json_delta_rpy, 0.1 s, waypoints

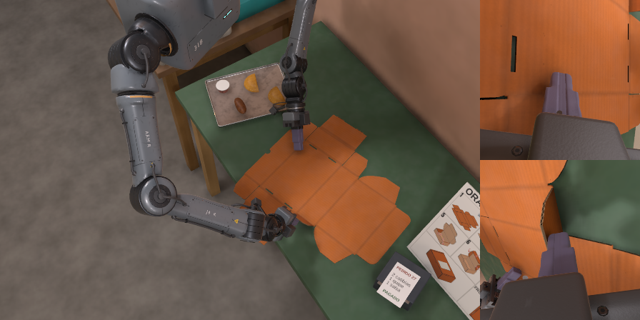R 451 -165 61, 10 63 -77, -12 -76 -64, 0. L 308 103 20, 48 -62 -62, -24 -77 59, 0. Base. Camera 823 -812 1618, -35 40 -85, 82 57 -7

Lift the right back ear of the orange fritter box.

{"right": {"position": {"x": 1.9, "y": 6.8, "z": 3.1}, "rotation": {"roll": 3.5, "pitch": -0.7, "yaw": 0.0}}, "left": {"position": {"x": -2.1, "y": -0.9, "z": -5.6}, "rotation": {"roll": 1.0, "pitch": 0.8, "yaw": 0.0}}, "base": {"forward": -0.1, "left": -0.1, "turn_left": 0.0}}
